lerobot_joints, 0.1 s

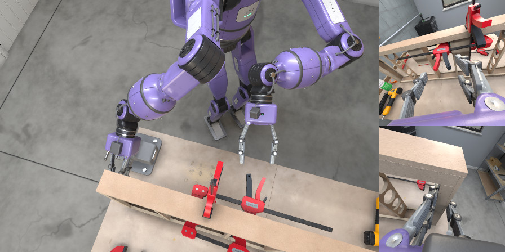R joints 123 48 136 114 153 58 51, 395 -715 266, 61 -62 -50, -72 -70 -1, 23. L joints 86 15 -57 100 25 -79 -124, 564 -282 360, 74 -47 -49, -57 -82 -8, 76. Torso joints 539. Camera 732 -535 1302, -35 12 -93, 46 88 -7
{"right_j1.pos": 123.4, "right_j2.pos": 48.0, "right_j3.pos": 135.9, "right_j4.pos": 113.8, "right_j5.pos": 152.7, "right_j6.pos": 57.7, "right_j7.pos": 51.2, "right_grip.pos": 18, "left_j1.pos": 86.3, "left_j2.pos": 15.0, "left_j3.pos": -57.0, "left_j4.pos": 100.3, "left_j5.pos": 24.7, "left_j6.pos": -78.6, "left_j7.pos": -123.7, "left_grip.pos": 59, "t1.pos": 539.5}

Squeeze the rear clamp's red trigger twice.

{"right_j1.pos": 123.2, "right_j2.pos": 48.1, "right_j3.pos": 135.8, "right_j4.pos": 113.7, "right_j5.pos": 152.3, "right_j6.pos": 58.2, "right_j7.pos": 50.9, "right_grip.pos": 9, "left_j1.pos": 86.0, "left_j2.pos": 13.4, "left_j3.pos": -54.9, "left_j4.pos": 98.1, "left_j5.pos": 26.7, "left_j6.pos": -80.5, "left_j7.pos": -122.7, "left_grip.pos": 59, "t1.pos": 539.8}
